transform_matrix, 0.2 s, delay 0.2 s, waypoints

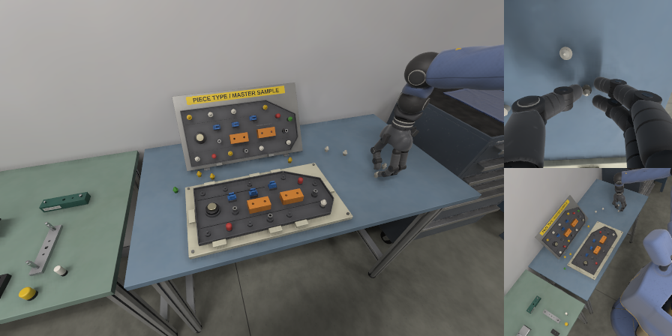R 725 -513 26, -8 -1 -100, -97 -22 7, 15, tips 0 -20 176, 15 18 178, -15 18 178. Head -2 43. Camera 139 -10 594, 73 -2 -68, -3 -100 -1
matrix: 0.222 -0.972 -0.075 0.725 -0.975 -0.222 -0.006 -0.513 -0.010 0.075 -0.997 0.026; gripper: 0.015; thumb: 0.000 -0.020 0.176; index: 0.015 0.018 0.178; middle: -0.015 0.018 0.178
head: -0.026 0.750

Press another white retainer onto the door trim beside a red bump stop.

matrix: 0.222 -0.972 -0.074 0.726 -0.975 -0.222 -0.006 -0.513 -0.010 0.073 -0.997 0.016; gripper: 0.008; thumb: 0.000 -0.016 0.176; index: 0.015 0.014 0.178; middle: -0.015 0.014 0.178
